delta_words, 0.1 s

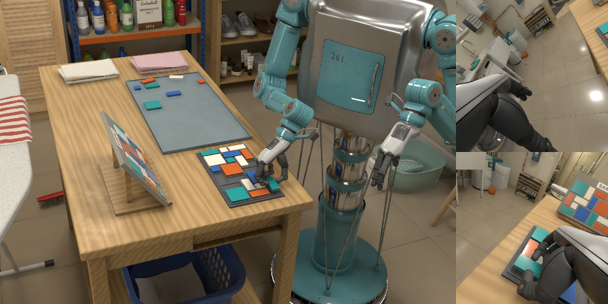R 157 910 1257, 11 95 -29, -93 0 -37, 11, tips 18 29 107, 18 64 108, 6 45 63. L 434 776 1140, 1 100 2, 62 -3 78, 96, tips 15 12 123, 21 -106 124, 4 -106 125. Base. Camera 1782, 2 54 84, 100 -3 0

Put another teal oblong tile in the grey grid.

R down 3 tipnear 1 close 11t500505497i501492497m500500500 B500500500
